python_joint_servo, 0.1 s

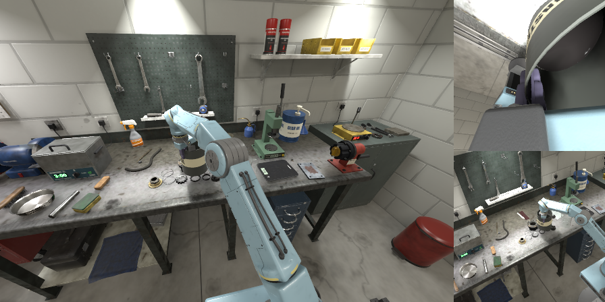R joints -18 47 15 48 -43 104 -48, 649 265 229, 0 1 -100, 71 -71 -1, 3. Torso joints 524. Base. Camera 28 167 652, 82 -15 -55, -18 -98 0
arm.servo_j([-0.316, 0.818, 0.270, 0.841, -0.754, 1.812, -0.840])
arm.gripper.move(0.003)
torso.move(0.524)
base.move(0.000, 0.000, 0.000)

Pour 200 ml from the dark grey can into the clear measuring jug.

arm.servo_j([-0.327, 0.813, 0.260, 0.841, -0.770, 1.814, -0.837])
arm.gripper.move(0.000)
base.move(0.000, -0.036, -0.001)
